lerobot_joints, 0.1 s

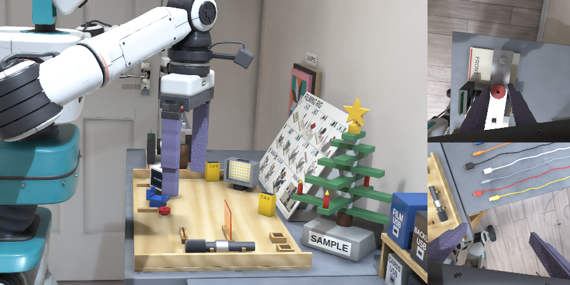R joints 132 82 -105 117 -72 111 -117, 330 -389 252, 0 0 -100, -42 -91 0, 128. L joints 114 76 -108 62 -87 97 -90, 424 628 172, 0 0 -100, 97 24 0, 37. Torso joints 384. Base. Camera 219 -1315 535, 16 96 -24, 99 -15 5
{"right_j1.pos": 132.5, "right_j2.pos": 81.9, "right_j3.pos": -104.9, "right_j4.pos": 117.4, "right_j5.pos": -71.6, "right_j6.pos": 111.3, "right_j7.pos": -116.9, "right_grip.pos": 100, "left_j1.pos": 114.0, "left_j2.pos": 75.6, "left_j3.pos": -108.1, "left_j4.pos": 62.3, "left_j5.pos": -87.2, "left_j6.pos": 97.2, "left_j7.pos": -90.0, "left_grip.pos": 29, "t1.pos": 383.6, "forward.pos": 0.0, "left.pos": 0.0, "turn_left.pos": 0.0}

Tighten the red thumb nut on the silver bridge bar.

{"right_j1.pos": 132.6, "right_j2.pos": 81.8, "right_j3.pos": -104.8, "right_j4.pos": 117.2, "right_j5.pos": -71.5, "right_j6.pos": 111.4, "right_j7.pos": -116.9, "right_grip.pos": 100, "left_j1.pos": 115.2, "left_j2.pos": 75.4, "left_j3.pos": -109.7, "left_j4.pos": 62.3, "left_j5.pos": -86.8, "left_j6.pos": 97.0, "left_j7.pos": -62.5, "left_grip.pos": 29, "t1.pos": 382.6, "forward.pos": 0.0, "left.pos": 0.0, "turn_left.pos": 0.0}
